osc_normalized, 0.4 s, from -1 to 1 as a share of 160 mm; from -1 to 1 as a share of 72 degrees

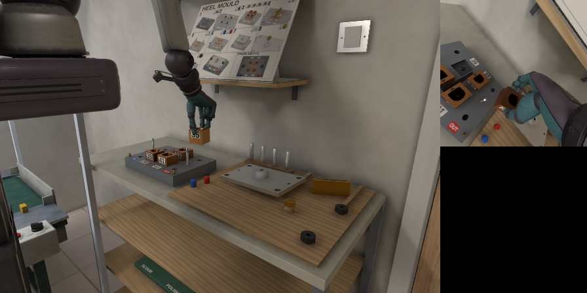R 476 199 168, -2 -5 -100, 90 43 -4, 44, tips 15 17 124, 23 76 126, 6 76 126, -10 43 56, -22 42 51. Base. Camera -9 -557 380, 58 76 -29, 80 -60 -1

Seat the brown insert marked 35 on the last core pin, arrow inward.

[-0.062, 0.577, -0.018, -0.011, 0.002, -0.109, 0.40, 0.000, 0.000, 0.000, 0.000, 0.000, 0.000, 0.000, 0.000, 0.000, 0.000, 0.000, 0.000, 0.000, 0.000, 0.000, 0.000, 0.000, 0.000]
